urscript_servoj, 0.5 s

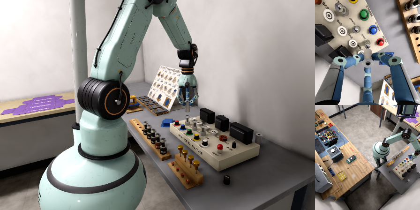R joints -25 20 109 -4 44 -87, 410 194 175, 1 0 -100, -42 91 0, 21, tips 0 -18 146, 17 10 146, -16 10 146. Torso joints 284. Base. Camera -104 -574 493, 39 86 -33, 90 -43 -5
servoj([-0.4335, 0.3570, 1.8948, -0.0745, 0.7687, -1.5229])
rq_move(217)
set_thumb([0.000, -0.018, 0.146])
set_index([0.017, 0.010, 0.146])
set_middle([-0.016, 0.010, 0.146])
set_torso([0.284])
set_base([0.000, 0.000, 0.0000])

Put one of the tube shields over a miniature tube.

servoj([-0.4191, 0.3495, 1.9302, -0.0782, 0.7475, -1.5333])
rq_move(244)
set_thumb([0.000, -0.002, 0.139])
set_index([-0.002, 0.000, 0.134])
set_middle([0.001, -0.003, 0.135])
